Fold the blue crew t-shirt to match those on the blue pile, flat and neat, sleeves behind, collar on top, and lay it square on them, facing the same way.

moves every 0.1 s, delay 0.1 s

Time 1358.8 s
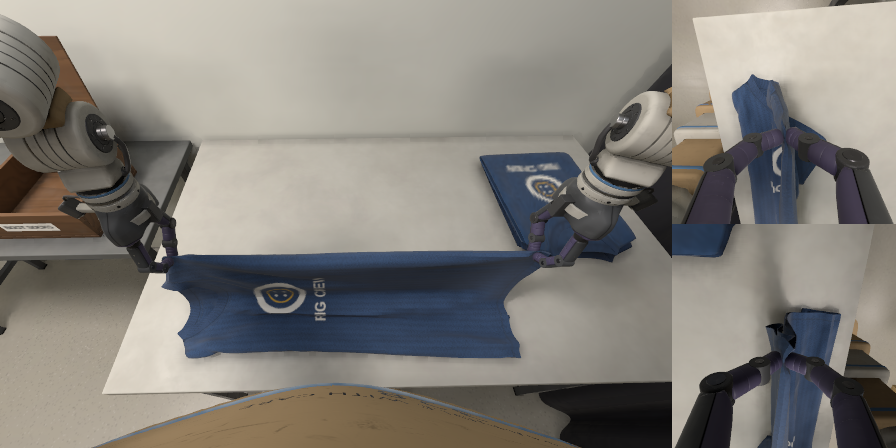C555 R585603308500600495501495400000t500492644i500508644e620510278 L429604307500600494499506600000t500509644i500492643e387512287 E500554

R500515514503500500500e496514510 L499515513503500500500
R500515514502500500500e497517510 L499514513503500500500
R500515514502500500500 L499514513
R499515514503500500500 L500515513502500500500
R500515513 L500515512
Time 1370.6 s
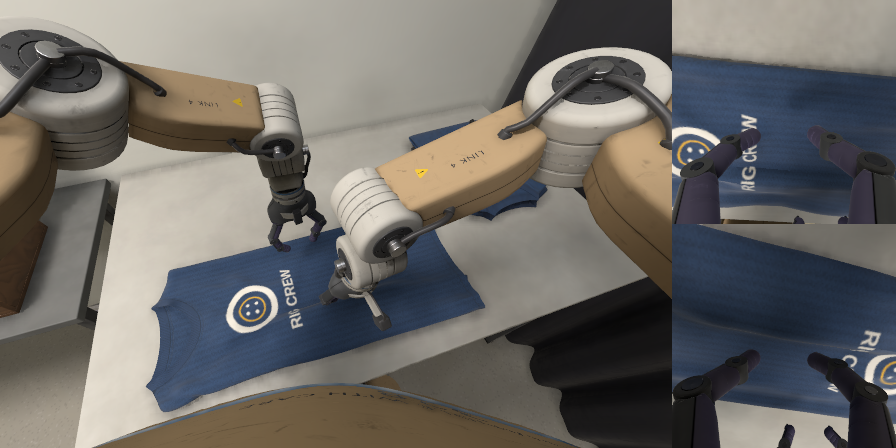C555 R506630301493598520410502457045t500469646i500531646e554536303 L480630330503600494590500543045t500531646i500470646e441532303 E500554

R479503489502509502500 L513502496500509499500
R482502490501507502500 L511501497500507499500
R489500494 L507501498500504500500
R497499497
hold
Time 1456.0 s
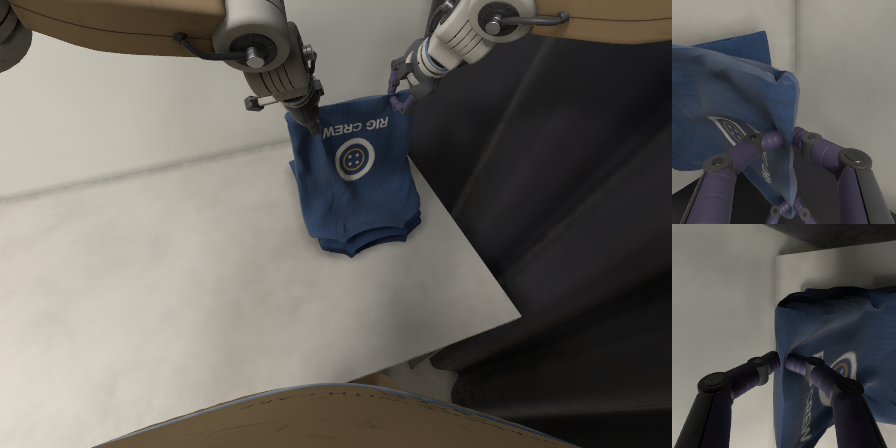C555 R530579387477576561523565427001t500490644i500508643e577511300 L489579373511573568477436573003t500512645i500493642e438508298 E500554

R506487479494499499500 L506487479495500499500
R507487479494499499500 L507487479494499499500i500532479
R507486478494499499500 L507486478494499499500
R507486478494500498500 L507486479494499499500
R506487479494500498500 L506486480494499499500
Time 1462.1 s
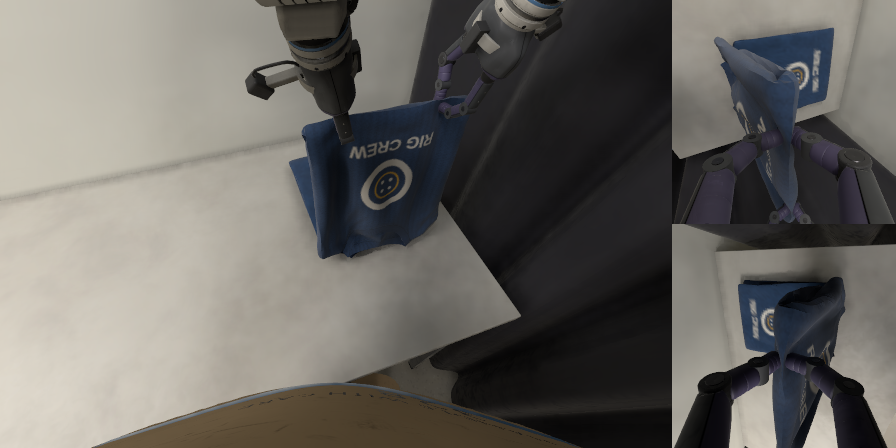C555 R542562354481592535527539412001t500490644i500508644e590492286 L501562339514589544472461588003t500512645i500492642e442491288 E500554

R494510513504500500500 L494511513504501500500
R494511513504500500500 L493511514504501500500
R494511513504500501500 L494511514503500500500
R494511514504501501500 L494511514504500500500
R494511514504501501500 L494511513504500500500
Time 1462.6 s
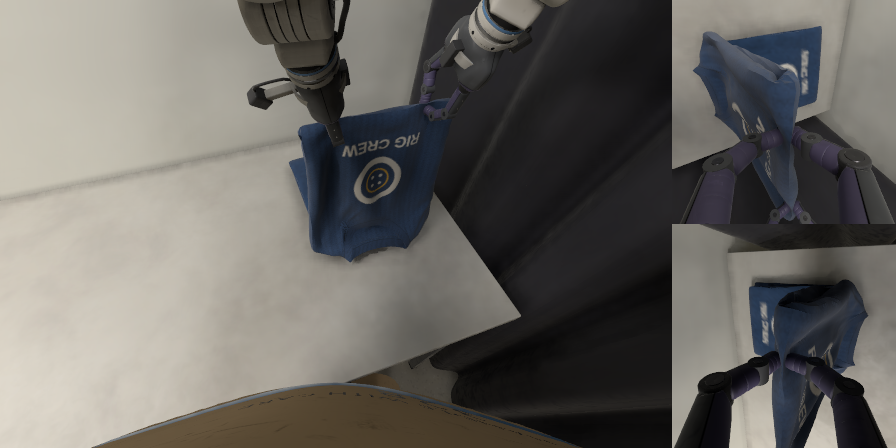C555 R539569362481589540527544415001t500490644i500508644e588496291 L499569348514586549473456586003t500512645i500492642e441495292 E500554

R493511514504500500500 L493511513504500500500
R493509514504500500500 L493510515504500501500
R493507515505500501500 L493508516505500501500
R494506516505501501500 L492506515505500501500
R493506515505501501500 L493506515505501500500i500533479
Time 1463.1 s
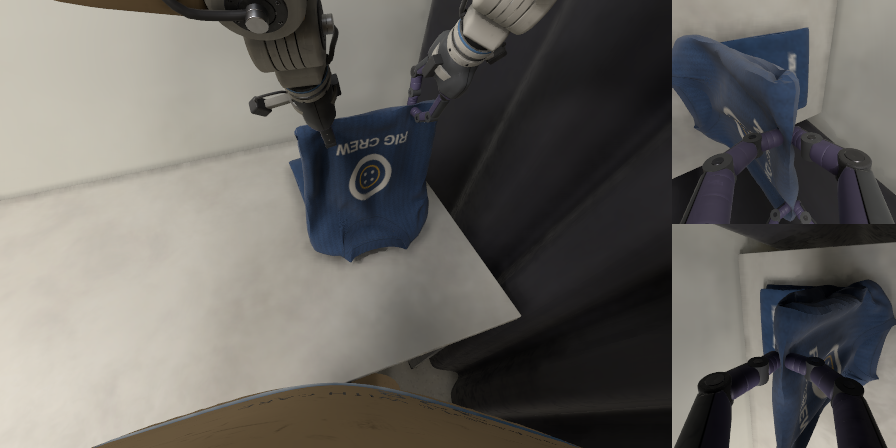C555 R536575370480586546526550418001t500490644i500508643e584502295 L496575356513582555474449582003t500512645i500493642e440500295 E500554

R493506515505500501500 L493506515504501500500e500507504
R493507515505500501500 L493506515504500500500
R493506515505500501500 L493506515505500501500
R494506513505500500500 L493507514505500501500
R494506513505501501500 L494506513505500500500
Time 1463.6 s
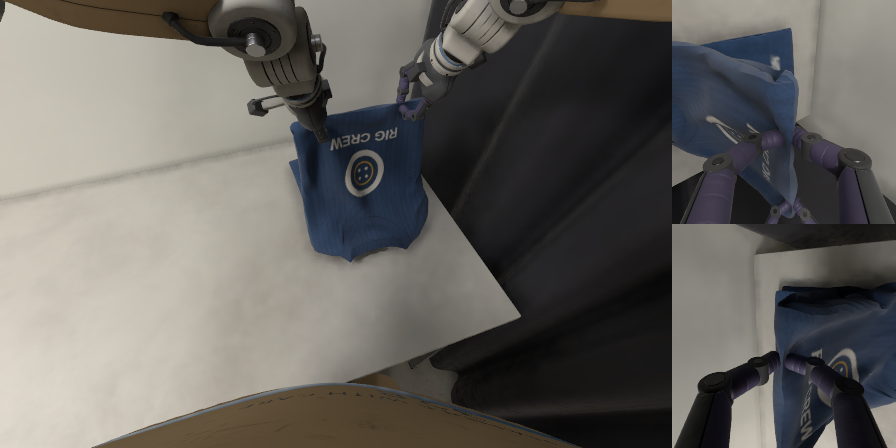C555 R533579379479583552525556421001t500490644i500508643e580508298 L493579365513579560475444579002t500512645i500493642e440504297 E500554

R494506512504501501500 L494506512504500500500
R495506512504500501500 L494506511504500500500
R495506511504500501500 L494506512504500501500
R495505510504500501500 L495506511504501501500
R495505509504500500500 L496505509504501501500
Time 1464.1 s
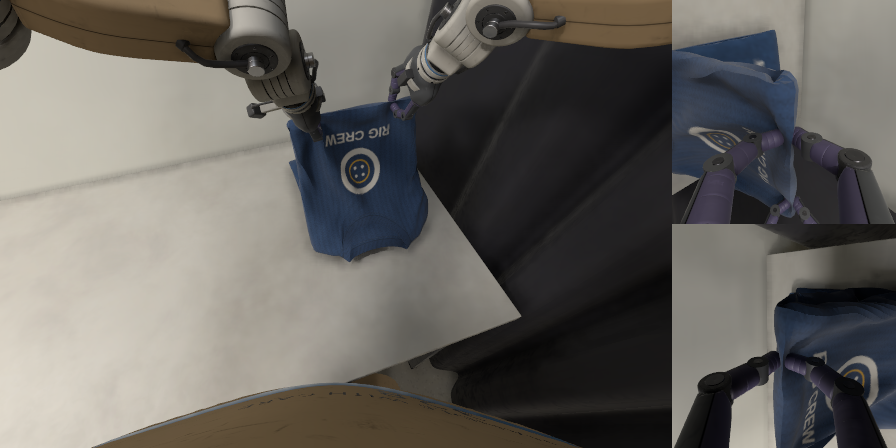C555 R530583387478578559523563426001t500490644i500508643e576513300 L490583373512574566476437574002t500512645i500493642e439508299 E500554

R495505509504500500500 L495504509504500500500
R496504509504501501500 L495505509503500500500
R496503508503501501500 L496504508503500500500
R497503506503500501500 L497503506503500501500
R498501503 L497501503
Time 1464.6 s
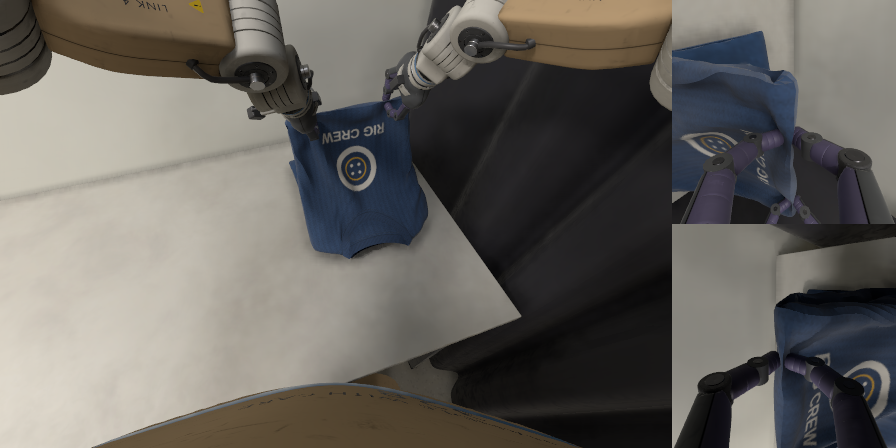C555 R528586392478574563522567429001t500490644i500508643e572518302 L488586378512571570478433571002t500512645i500493642e439512300 E500554

L499499500
hold
hold
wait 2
R501498498 L500498499
hold
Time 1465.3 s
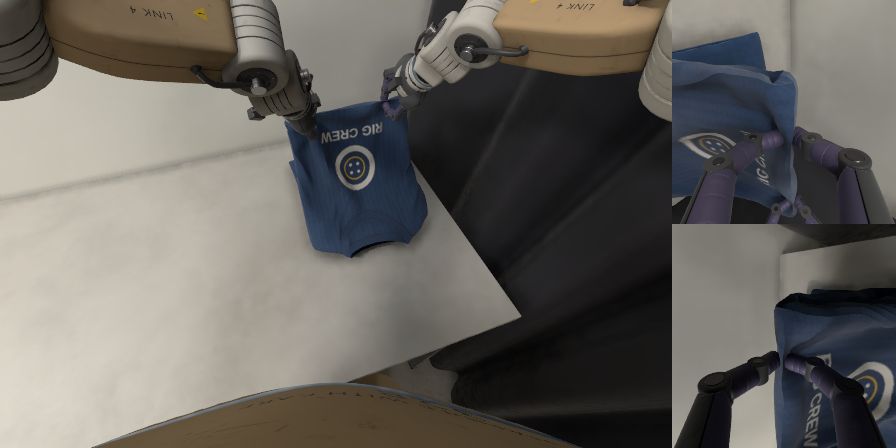C555 R528587394477573565522568430001t500490644i500507643e572519302 L487587380511569571478432570002t500512645i500493642e439513300 E500554

hold
hold
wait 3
R499502501501500500500 L499502501502500500500
R497505504502500500500 L497505504
R496507506503501500500 L496507506503500500500e498516505
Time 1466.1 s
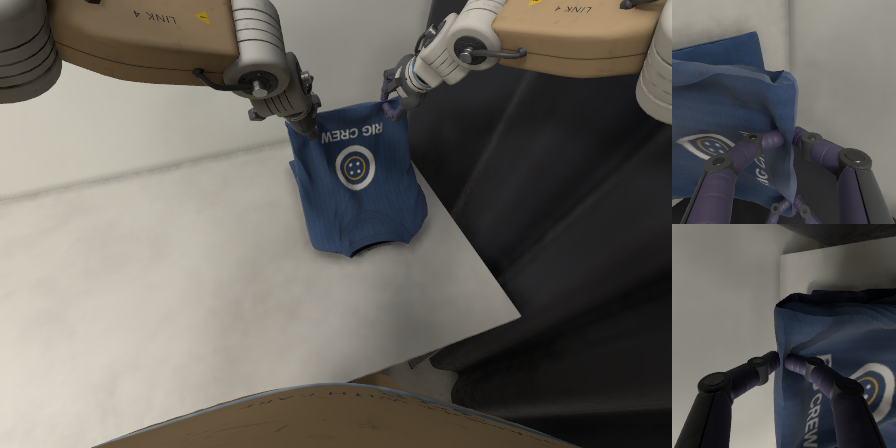C555 R528588395477573565522569431001t500490644i500508643e572520303 L487588381511568572478431569002t500512645i500493642e440514300 E500554

R496508507504501500500 L495508507504500501500
R496509507504500501500 L495509508504500501500
R496508507504500501500 L496509508504500501500
R497507506504501500500 L497507507503500501500e500517503
R497506504503501500500 L497506505503500501500e498517503
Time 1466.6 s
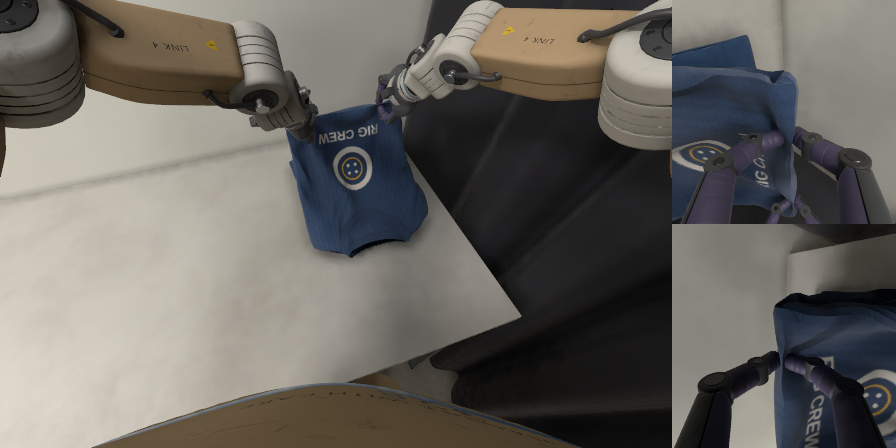C555 R526593400477568569521573435001t500490644i500507643e568526303 L485593386510564576480427565002t500512645i500493642e439520302 E500554

R498502502
L498500500
hold
hold
hold
L499498498
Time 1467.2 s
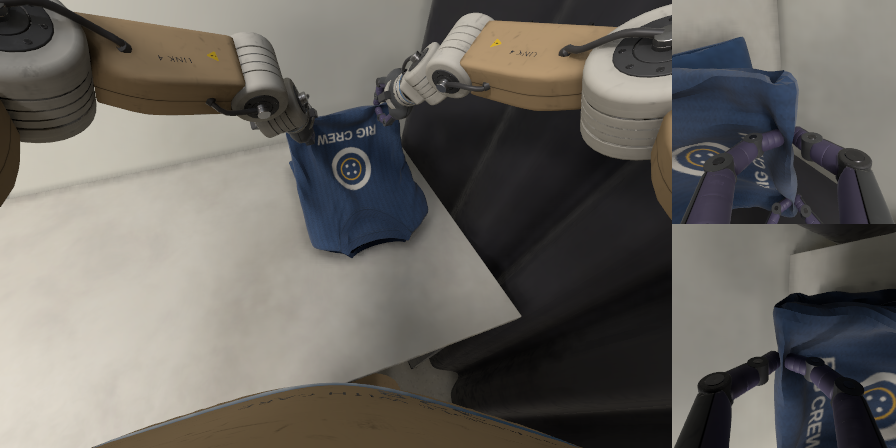C555 R525594401478567571520574436001t500490644i500507643e566529304 L485595387510563577480425564002t500512645i500493642e439524303 E500554

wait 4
Re499508500 L500497499e501505500
Re499509500 Le501506499
Re499509500 Le501508499
R500497498e498508500 Le500508499
Re498508500 L499497498e500507499
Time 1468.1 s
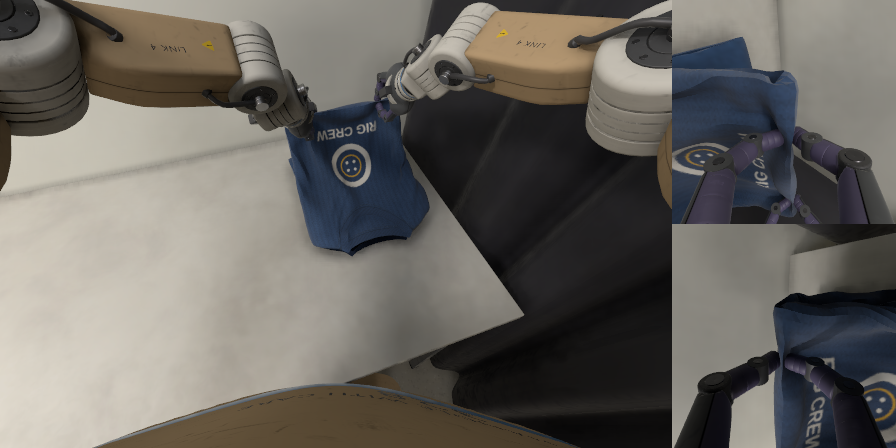C555 R525591401478567571520574436001t500490644i500507643e566527303 L485591387510563577480425564002t500512645i500493642e438521302 E500554

Re497509499 Le500507499
Re498510499 Le501509499
Re497510499 Le501510499
Re497510499 Le501510498
Re497511499 Le501511498
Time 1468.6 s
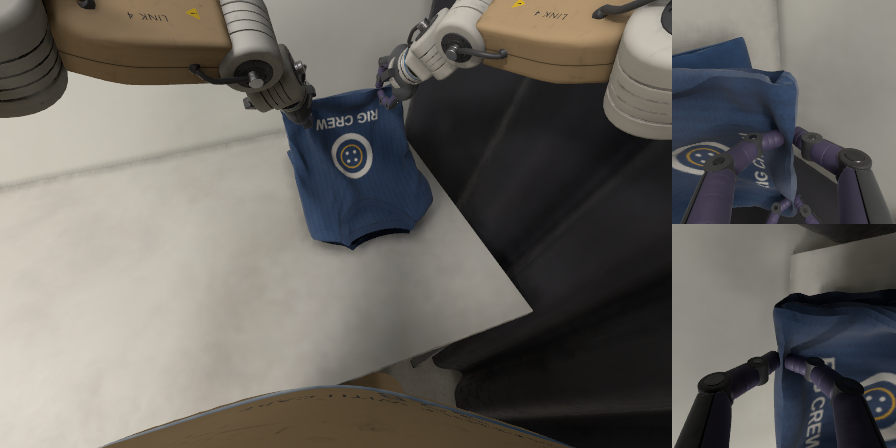C555 R525583401478567571520574436001t500490644i500507643e567522303 L485583387510563577480425564002t500512645i500493642e437516301 E500554

R500498497e497511499 Le501511498
Re497512499 Le501512498
Re496512499 Le501512498
Re495513499 Le501512498
Re495513499 Le502512498
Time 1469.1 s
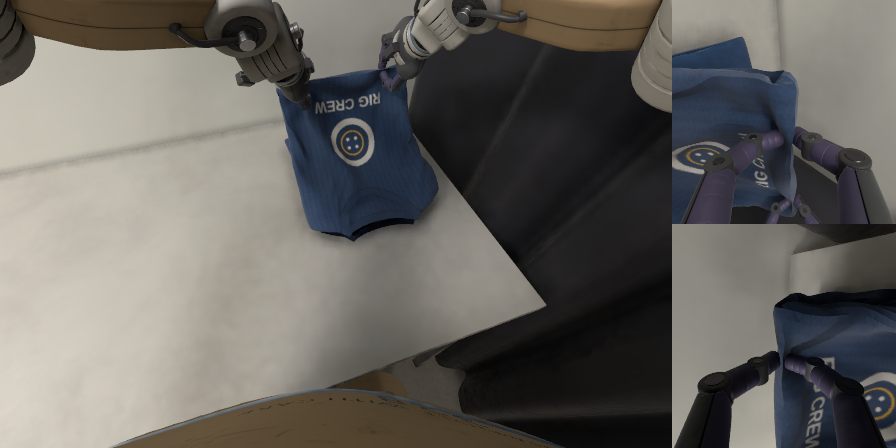C555 R525572400478567571520574436001t500490644i500507643e567516301 L485572386510563577480425564002t500512645i500493642e437510299 E500554

R500499498e495513499 L500499498e502512498
Re495512499 Le502511498
Re495510500 L499499499e502509499
Re495508500 L499499499e502507500
R500499498
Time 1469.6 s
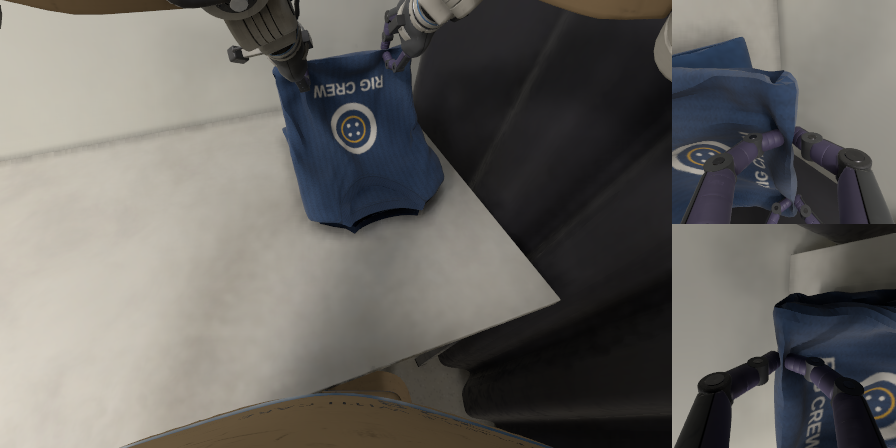C555 R525563399478567571520574436001t500490644i500507643e567511299 L485563385510563577480425564002t500512645i500493642e436505297 E500554

hold
hold
hold
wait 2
L500499498
R502499496 L501499497 B501499502
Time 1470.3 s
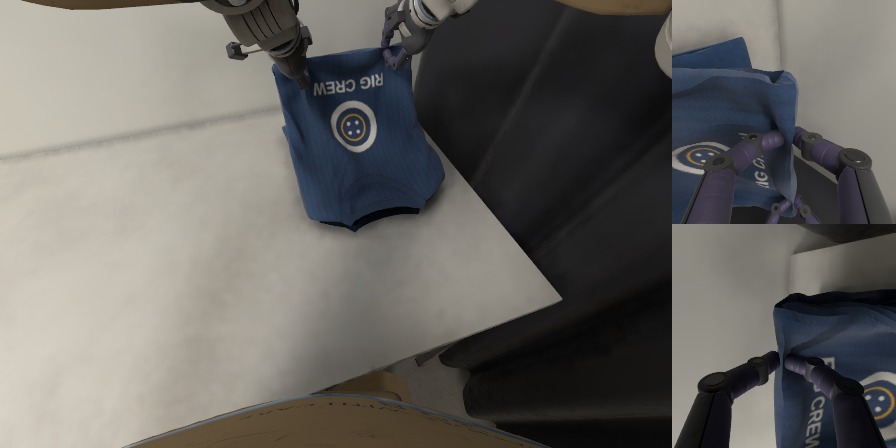C555 R525562399478567571520574436001t500490644i500507643e566511299 L485562385510563577480425564002t500512645i500493642e437505297 E500554

R505499493500501500500 L503499496500501500500 B503498505
R508499491500502500500 L506499495500502500500 B505496509
R510499489500503500500 L509499493500503500500 B506494513
R513499487500503500500 L511498492500503500500 B508492517
R514499485500503500500 L512498491500504500500 B510491519
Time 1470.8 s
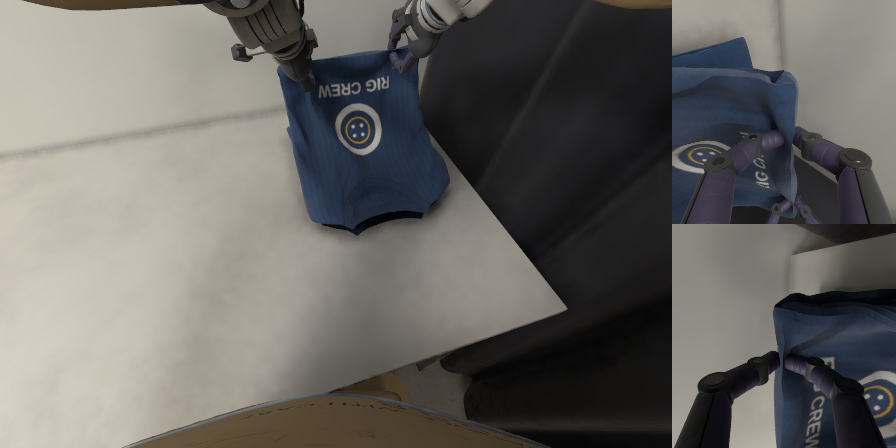C555 R529562396480567572518574435001t500490644i500507643e571509298 L488562383512563576482426564002t500512645i500493642e437505296 E500554

R514499484500504500500 L512499490500504500500 B510491520
R513499483500504500500 L511499490500504499500 B511490521
R512498482500504500500 L511498489500504499500 B511490521
R512499485500504500500 L511498490500504500500 B510491519
R510499487500503500500 L509498491500503500500 B508493517
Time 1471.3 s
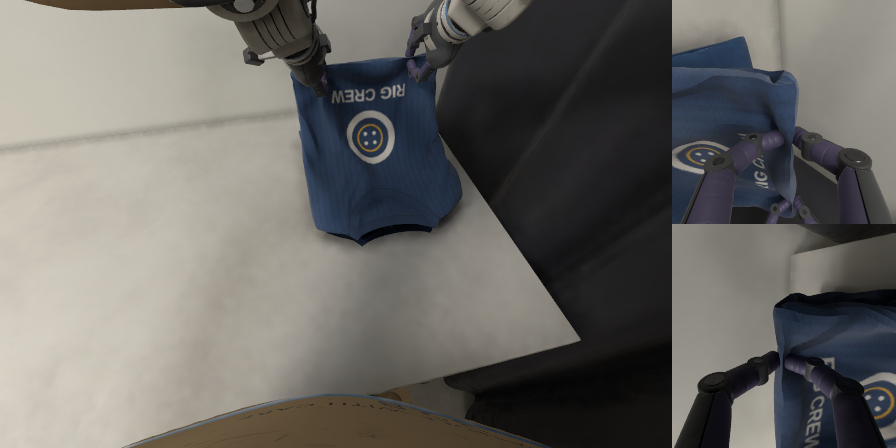C555 R536562388485567573513575435001t500490644i500507643e582505295 L494562378518563575487426566002t500512645i500493642e437504296 E500554

R508498488500502500500 L506498492500503500500 B507494514
R505498490500502500500 L504499493 B505495510
R503499495 B503497506
L500499497
hold
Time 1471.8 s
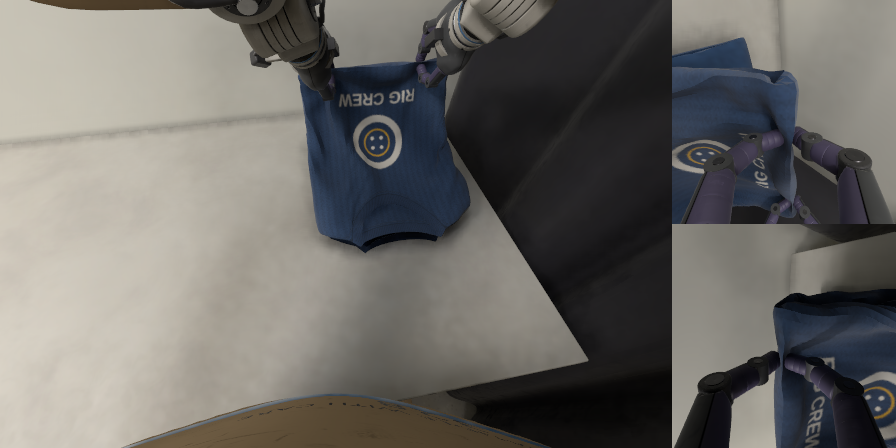C555 R539562384488566574511575435001t500490644i500507643e586504294 L497562376520563575489426566002t500512645i500493642e437503296 E500554

hold
hold
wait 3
R499502501 L498502501
R499505504499500500500 L498505504499500499500
R498508506 L498508506
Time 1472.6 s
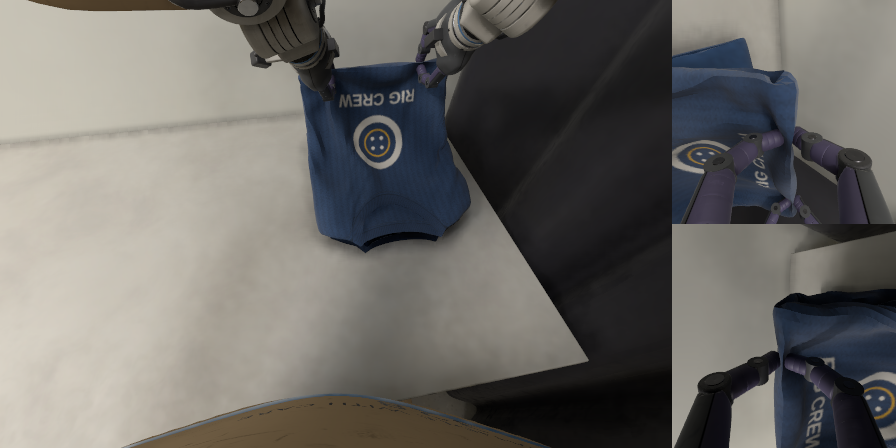C555 R539562384488567574511575434001t500490644i500507643e586504294 L497563376520564574489426566002t500512645i500493642e438504296 E500554

R498508506499500499500 L498509506499501499500
R498510506499500499500 L498510506
R498510507498500500500 L498510506499500499500
R498511508 L498511507498500499500
R498512508498501500500 L498511508498501499500
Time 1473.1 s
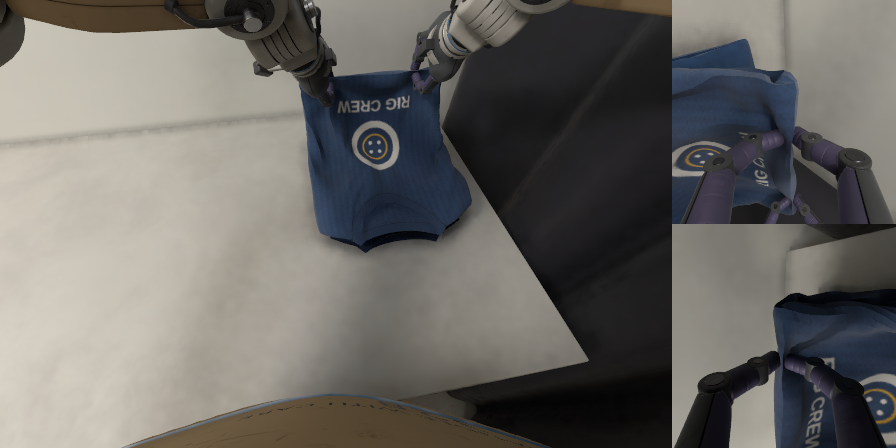C555 R539568388488569571511572432001t500490644i500507643e582508297 L497568380522565573489428568002t500512645i500493642e438508298 E500554

R498512509498500499500 L497512509
R498513509498500499500 L497513509499501499500
R498513508 L498514508
R498514507 L497514508499500499500
R498513507500500500500 L497514507
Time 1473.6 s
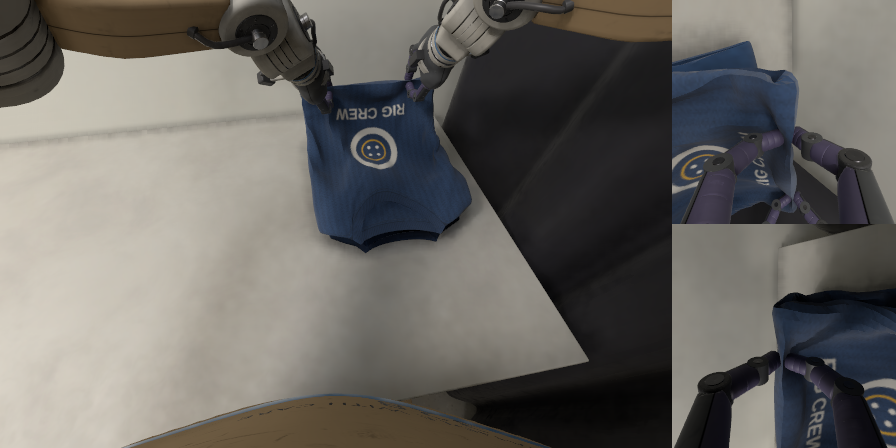C555 R538576394489572569511570429001t500490644i500507643e576514300 L496576385524567570489430571002t500512645i500493642e439514300 E500554

R498513507 L497514506
R498514507499500500500 L498513506500500499500
R498514507 L498514506
R498514506 L497514507500501499500
R498514506 L497514506
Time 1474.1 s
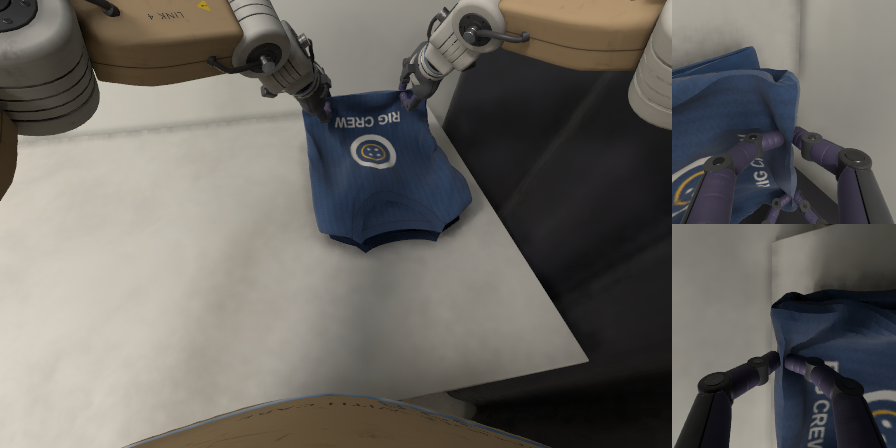C555 R537584399489573568511569428001t500490644i500507643e570521302 L495584390524568569488431572002t500512645i500493642e442521301 E500554

R498512505 L498512505
R499512504 L499512504500500500500
R499511503 L498511503
R500510502500501499500 L498510503500500499500
R499510501 L498510502
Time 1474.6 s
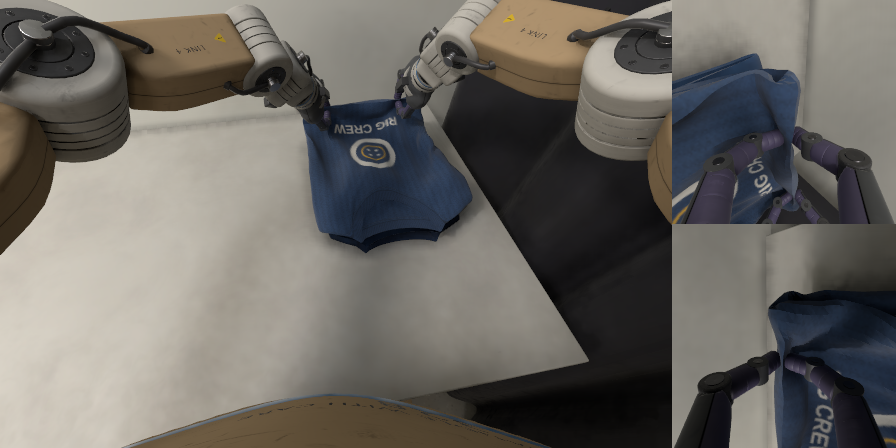C555 R537592403489573568511569428001t500490644i500507643e563529303 L494592394525568569489432572002t500512645i500493642e444528301 E500554

R499509501 L498509502
R500509501e479524496 L498508501
R500507500501500500500e484522496 L499507501501501499500
R499505498e492516497 L499507501
R499504497e499509499 L498505500
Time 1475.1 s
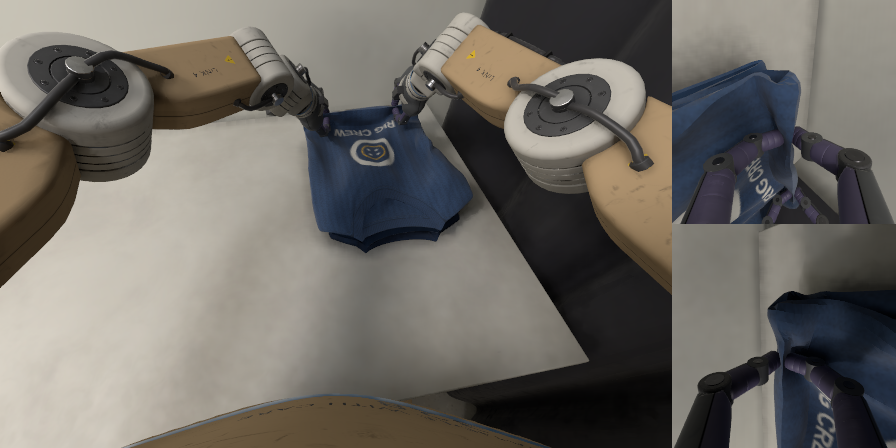C555 R536597405490573567512568428001t500490644i500507643e553539301 L494597396527568568488432572002t500512645i500493642e447534301 E500554

R501503496 L499503498
hold
hold
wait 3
L498498497
L498498496
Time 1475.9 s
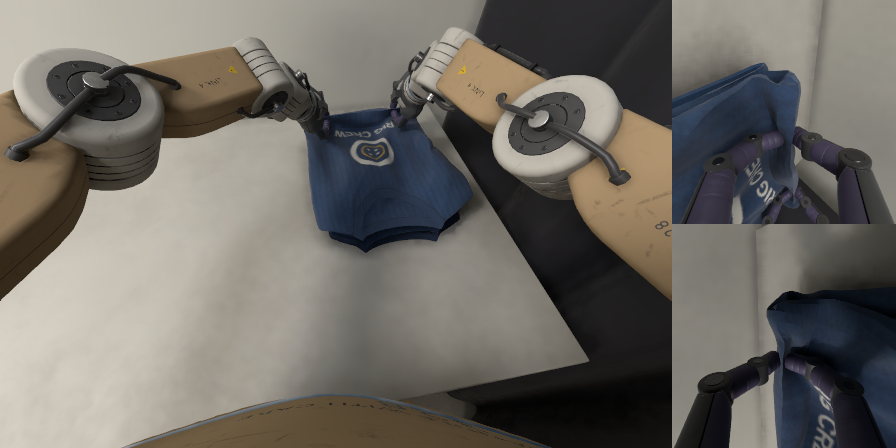C555 R536599406490573568512568428001t500490644i500507643e553541301 L494599397527568569488432572002t500512645i500493642e448536301 E500554

hold
hold
hold
R501496497502500501500t500525485i500467478 L499497499501500500500t500473484i500531481
R500495499503500501500t500514492i500480489 L498495501503500501500t500484491i500518491
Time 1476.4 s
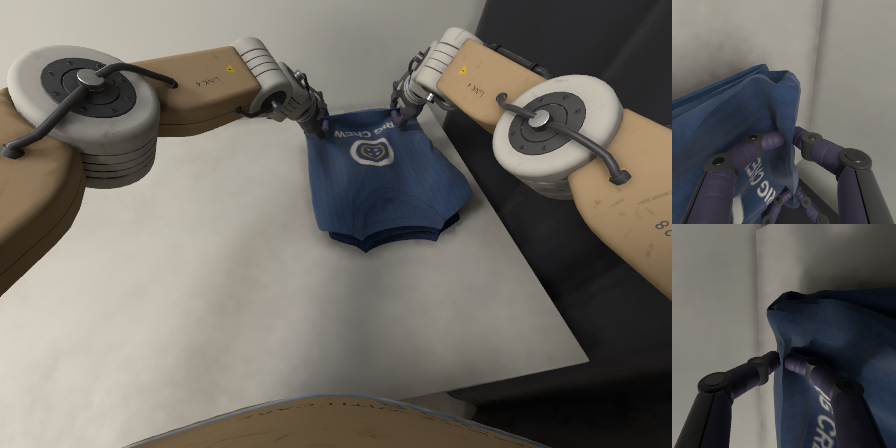C555 R536599406490573568512568428001t500490644i500507643e553541301 L494599396527568569488432572002t500512645i500493642e447536301 E500554

R500494500504500501500t500496499i500503500 L498494501504500501500t500502498i500496501
R499494499504500500500t500485501i500517503 L498494501504500500500t500512501i500483505
R500493499504500500500t500484502i500520504e503499501 L498494502504500500500t500513501i500480505
R500494499504499501500e502503501 L498494502504500501500t500511501i500482503
R500495499505499501500t500497501i500506501e504504501 L499494501505500501500t500504501i500493501
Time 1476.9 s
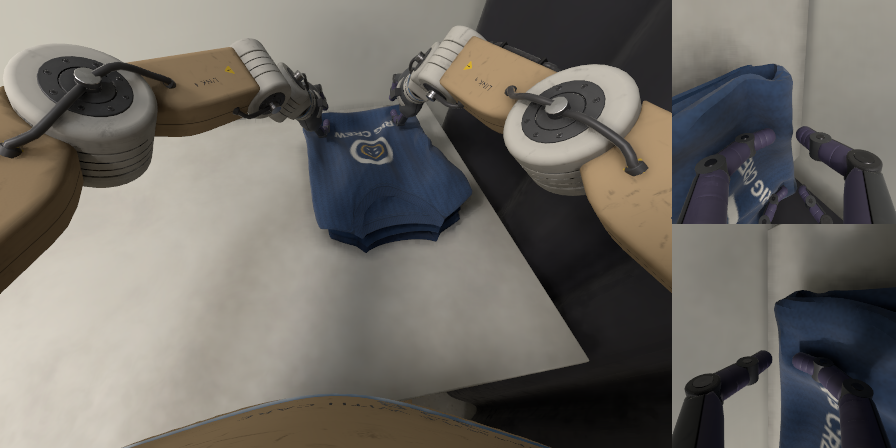C555 R536597408489569572511573432026t500477645i500520646e555539301 L493597399527564572489427568026t500522646i500480646e446536301 E500554

R501494498505500501500i500501500e507504502 L499494500505500501500i500499500
R501495498504501501500i500499500e511502501 L498495501505500501500t500499500i500502500
R501495498504500501500e514500502 L498495501505500501500
R499494498505499501500e513500502 L499495501505500500500
R500493498505500501500e508502500 L499494501504500500500e498507501
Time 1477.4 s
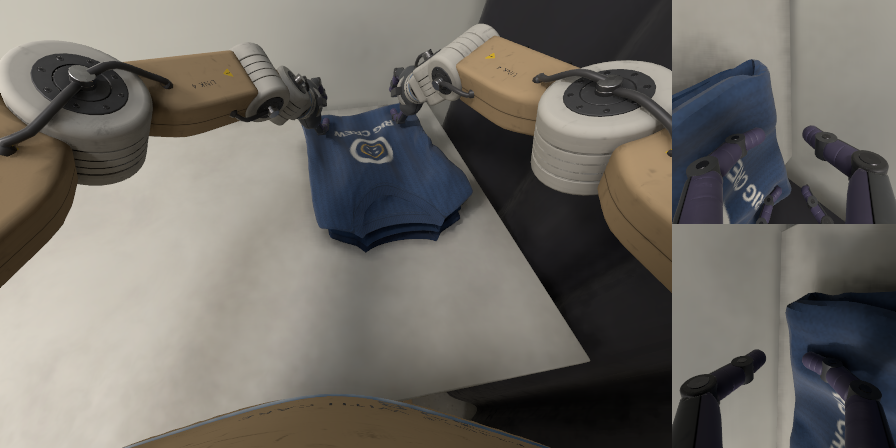C555 R535595410488562577510578438035t500474646i500525647e561539302 L493595400525558578491422561035t500526646i500474647e445535302 E500554

R500496498e501504499 L498497499
L498498499501500500500
R500497497
hold
L499498497
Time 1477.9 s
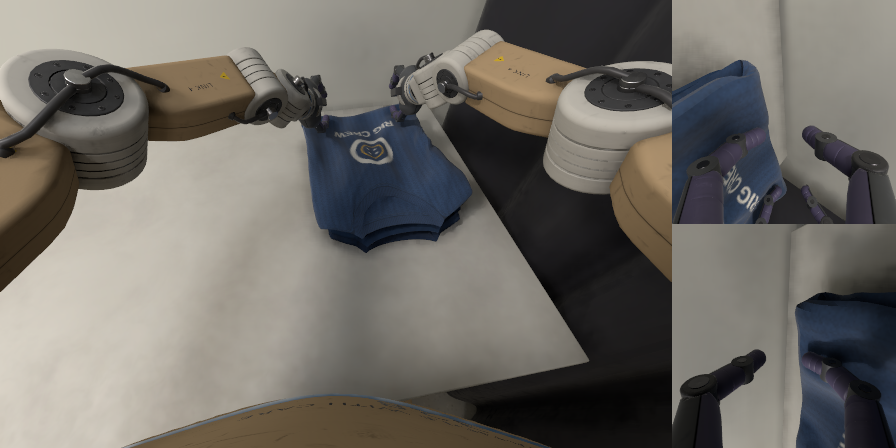C555 R535594411487559580509581442034t500474646i500525647e564539303 L493594402525555580491419558035t500526646i500475647e444537302 E500554

hold
hold
Re497508499
hold
Re500511498
R500498496e500513499
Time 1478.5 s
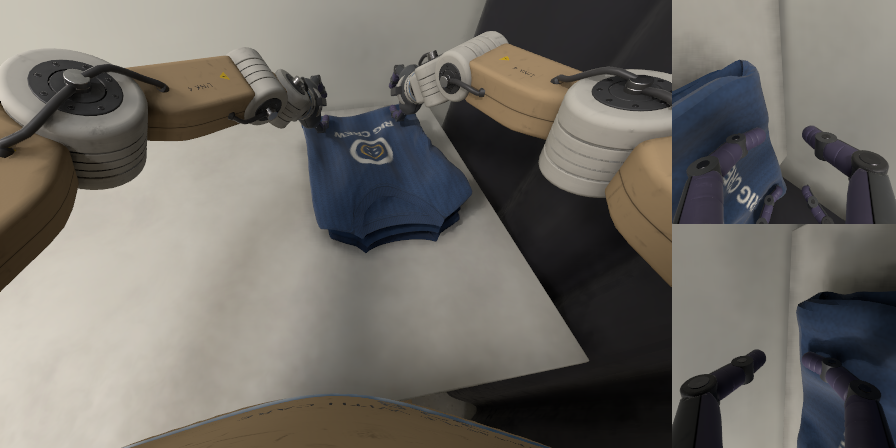C555 R535594411487559580509581442034t500474646i500525647e564540303 L493594402525555580491419558035t500526646i500475647e443537302 E500554

Re501512498
Re499512499
hold
R500498496e500512498
Re500514497
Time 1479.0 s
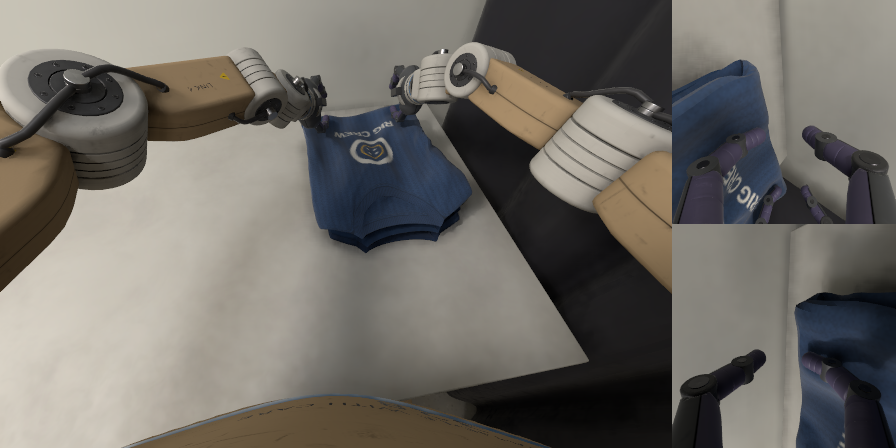C555 R535594410487559580509581441034t500474646i500525647e566546302 L493594402525555580491419558035t500526646i500475647e443537302 E500554

Re498515497
Re496513497
Re495513497
R499495496 L499495497
R500491494500500500500 L499491495
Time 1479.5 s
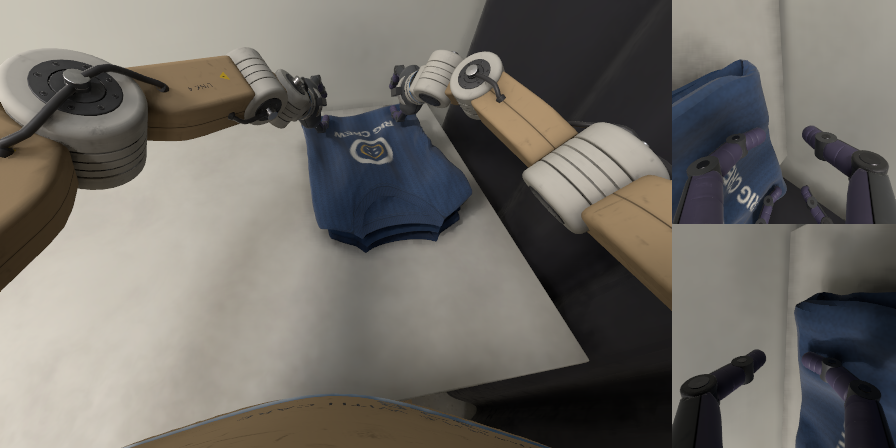C555 R535594410487559580509581441034t500474646i500525647e567554301 L493594402525555580491419558035t500526646i500475647e443537302 E500554

R501487493 L499487493499500500500
R501485493499500500500e501499500 L500485493
R500484493 L501485493498500500500
R500484492498500499500 L500484493
R501484490497500499500 L499484490497500500500
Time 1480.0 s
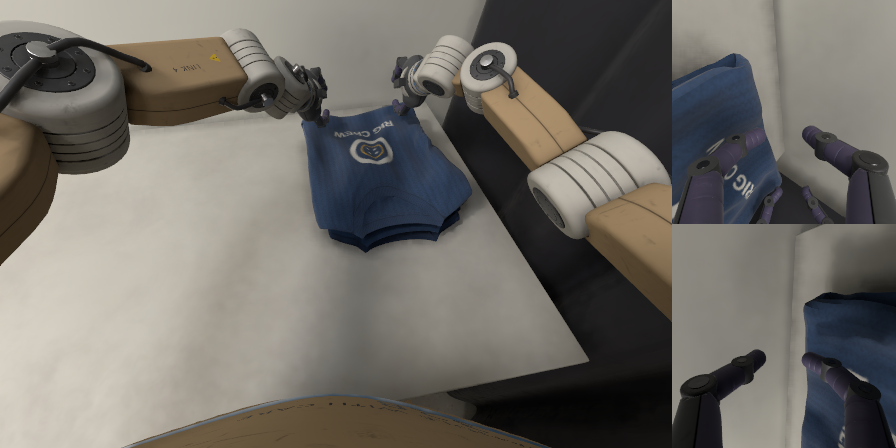C555 R536588408487560579509580441034t500474646i500525647e570555300 L493588400525556579491420559035t500526646i500475647e441531302 E500554

R501483487496500499500 L498483486496499500500
R501484483493500499500 L498484481493499500500
R501485479490500498500 L496486477490499500500
R501485476489500497500 L495486474488499500500
R501486475488500497500 L494485473488498501500
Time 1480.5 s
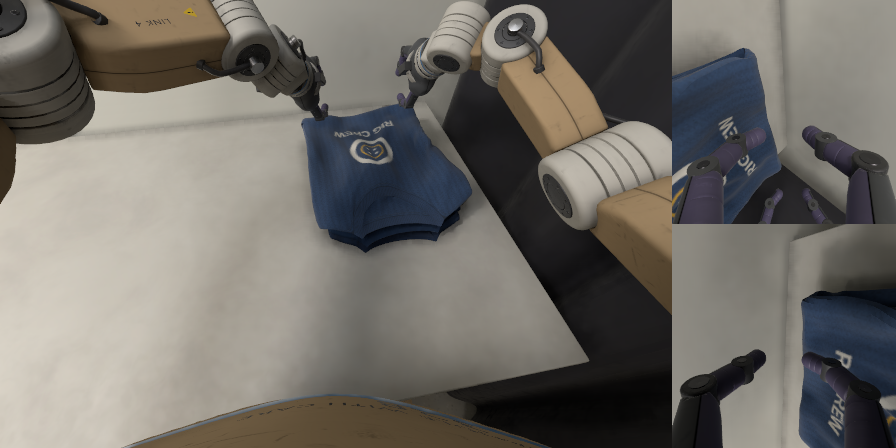C555 R536581401489568573511573433034t500474646i500525647e571552301 L492581392524563573490426567035t500526646i500475647e437522302 E500554

R500486475488501497500 L494486472488498501500
R500486474487501497500 L495486471488499501500
R500486474487500497500 L494486472487499501500
R500485473487500497500 L494486472487498501500
R500486474487500497500e489469501 L495487472488498501500
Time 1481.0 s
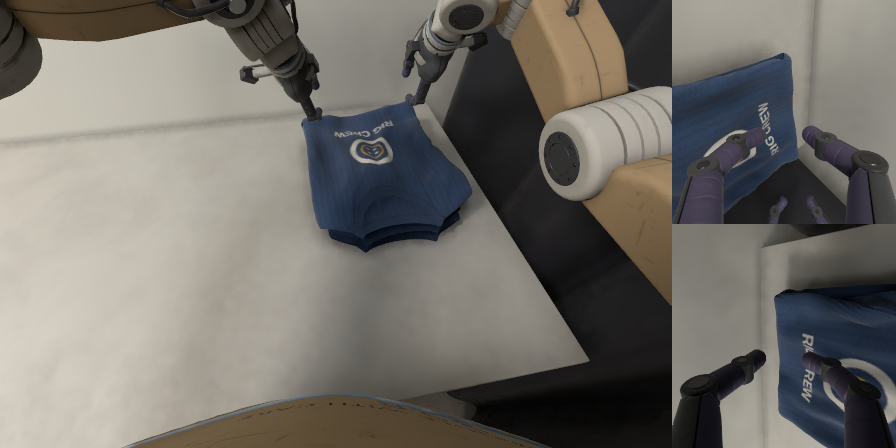C555 R537574389493582557513557419034t500474646i500525647e566542303 L490574378522578559489442581035t500526646i500475647e434512300 E500554

R500486474487501497500e488470499 L496487473488499501500
R500487474487501497500e491471499 L495487473488499501500
R500488475488500497500e494472498 L495488474488498501500e505494497
R500487476489500498500 L496487476489498500500e508488494
R501490477490500498500 L496490477489499500500
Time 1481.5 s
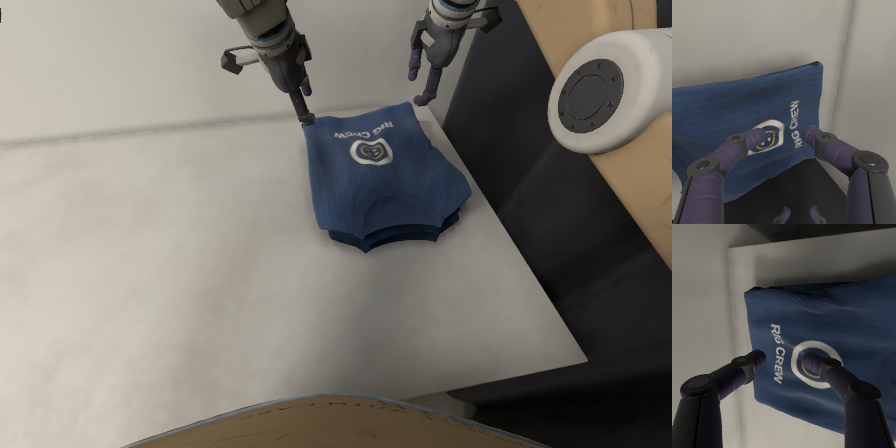C555 R538569377498592539515538409034t500474646i500525647e562528303 L487569364519588543487459590035t500526646i500475647e434506297 E500554

R502489478490500497500 L496489478490499501500
R501489480491501497500 L497489479491499501500e509490494
R501491481492501498500e498491498 L497491481492499501500e508489493
R501492483493500499500e499497499 L496492483493499500500e507489494
R501495488495500499500 L497495488495499500500e506494496
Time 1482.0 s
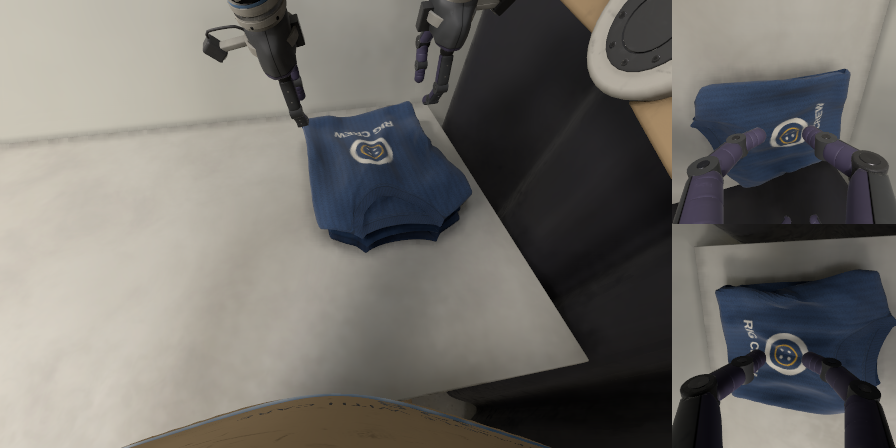C555 R538563367502597523515522404034t500474646i500525647e561517301 L485563354518594528485474596035t500526646i500475647e436499294 E500554

R500497493497500499500 L498497493497500500500
R500498496
hold
hold
hold
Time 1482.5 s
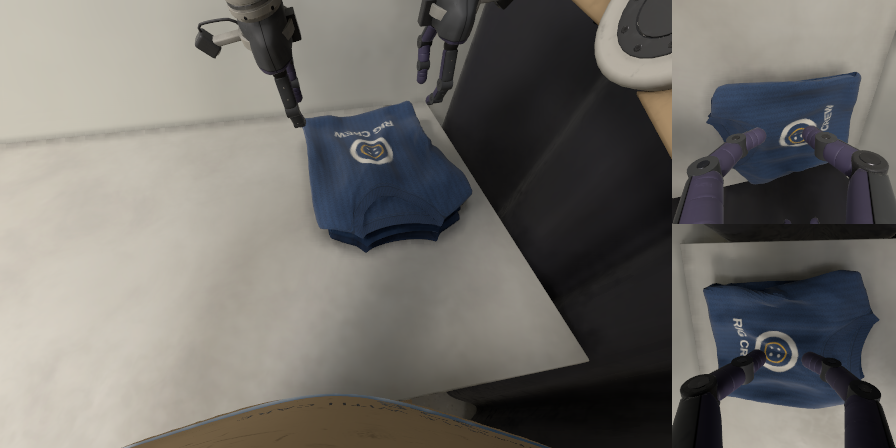C555 R538562365502598518516517403034t500474646i500525647e561515300 L485562351518596523485479597035t500526646i500475647e437496292 E500554

hold
R501500496 L500500499
hold
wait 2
R502500502502500501500
R503502506505500501500
